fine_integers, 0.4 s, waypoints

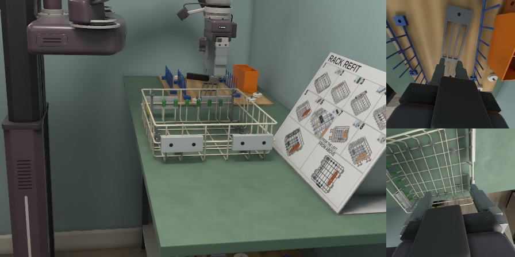R 363 -299 226, 0 0 -100, 0 -100 0, 94. L 506 366 89, 0 0 -100, 96 -28 0, 29. Base. Camera 70 -1498 459, 19 93 -31, 98 -18 4
36280,-29878,22593,31413,2,-23,9400,50598,36614,8933,-25089,-18899,86,2883,0,0,0

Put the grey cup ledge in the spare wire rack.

36302,-29848,22592,31414,1,-13,9400,50713,36669,2017,-24977,-18951,10,2883,7,-4,1
